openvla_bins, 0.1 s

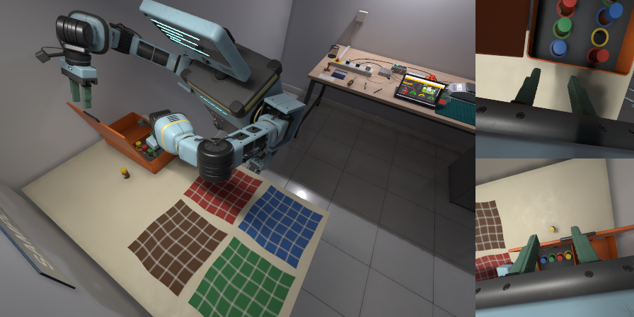R -525 -192 728, -26 84 48, -84 -44 32, 50. L -333 -32 940, -31 49 82, 58 -59 57, 44. Base. Camera 831, 6 -67 -74

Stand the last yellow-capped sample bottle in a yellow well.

128 128 128 128 128 128 115 135 135 122 132 126 135 101 128 128 128
